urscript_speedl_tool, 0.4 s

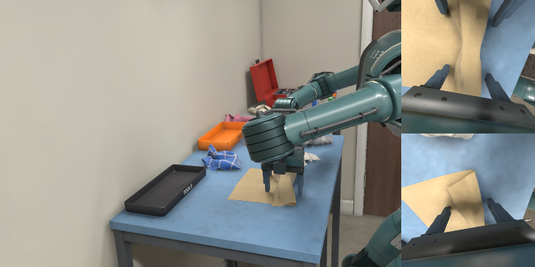R 233 478 1136, -7 98 -17, 92 -1 -39, 85. L 206 479 1024, 6 99 16, 92 1 -40, 83. Base. Camera 499, -2 28 96, 100 7 0

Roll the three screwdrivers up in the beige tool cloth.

speedl(in_tool([0.002, 0.004, 0.004, 0.00, 0.02, 0.00]), a=5) # right
rq_move(65) # right
speedl(in_tool([0.001, -0.002, 0.001, 0.00, 0.00, 0.00]), a=5) # left
rq_move(70) # left
set_base([0.000, 0.000, 0.000])
